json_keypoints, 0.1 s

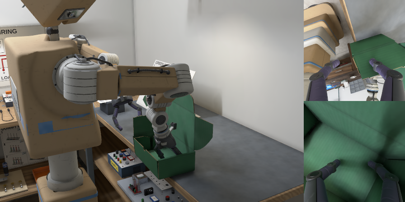R 418 -37 19, 33 14 -93, 42 -91 1, 70, tips 0 -44 145, 0 43 147. L 331 166 125, 7 -56 -83, 96 -20 22, 76, tips 0 46 146, 0 -46 147. Base. Camera -185 -1086 659, 42 85 -30, 89 -45 -2
{"right": {"points": [377.6, -53.7, 130.4, 398.7, 4.1, 18.0, 436.5, -77.4, 19.1], "thumb": [0.0, -43.7, 145.5], "index": [0.0, 42.8, 146.5]}, "left": {"points": [322.1, 233.4, 224.4, 376.5, 156.8, 135.8, 285.2, 175.6, 115.0], "thumb": [0.0, 46.5, 145.9], "index": [0.0, -45.6, 146.8]}, "base": [0.0, 0.0, 0.000]}

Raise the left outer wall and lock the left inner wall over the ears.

{"right": {"points": [377.2, -55.2, 124.5, 397.5, 1.8, 12.2, 434.3, -76.4, 12.5], "thumb": [0.0, -43.8, 146.3], "index": [0.0, 39.1, 147.8]}, "left": {"points": [324.9, 209.5, 238.5, 377.6, 132.9, 148.8, 289.1, 161.2, 124.1], "thumb": [0.0, 46.5, 146.9], "index": [0.0, -45.8, 146.8]}}
